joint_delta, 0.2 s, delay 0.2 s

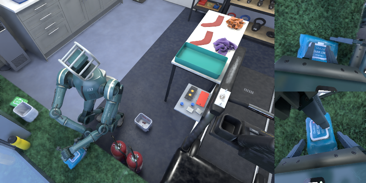R joints 75 -7 -117 76 -147 86 123, 520 35 554, 73 -27 -63, -35 -94 0, 109. L joints 61 1 -51 49 -118 91 -74, 558 -1 591, -12 -30 -95, -94 35 1, 36. Torso joints 137. Base. Camera 671 643 1990, -52 -18 -83, -31 95 -2

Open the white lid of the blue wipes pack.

R486497491477490479497484 L488472473478478467512500 B500500500
